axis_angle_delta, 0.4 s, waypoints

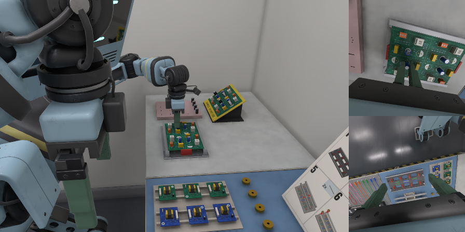R 317 -385 347, 0 0 -100, 0 100 0, 110. L 493 263 55, 1 0 -100, 0 -100 0, 11. Base. Camera 392 -643 570, 9 88 -47, 100 -10 1

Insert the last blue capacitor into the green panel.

left position: 0.2 0.2 -0.2; gripper: 0.6
base: 0.0 0.0 0.0
